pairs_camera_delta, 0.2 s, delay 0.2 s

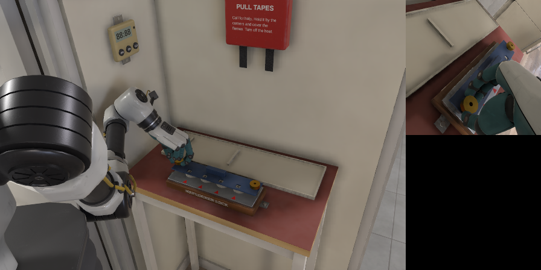R -73 75 984, 6 83 55, 97 7 -23, 19, tips 15 29 124, 24 64 125, 6 63 125, -10 43 56, -22 42 51. Base. Camera 1525, -6 -84 -54

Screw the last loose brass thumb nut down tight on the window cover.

position x=+2 y=-2 z=+0 rotation rx=-1.4 ry=-15.7 rz=-10.0 grip=+3 thumb thumb_x=-1 thumb_y=-2 thumb_z=+0 index index_x=+0 index_y=+2 index_z=+0 middle middle_x=+0 middle_y=+3 middle_z=+0 ring ring_x=+0 ring_y=-1 ring_z=+0 little little_x=+0 little_y=+0 little_z=+0 | base forward=+0 left=+0 turn_left=+0.0
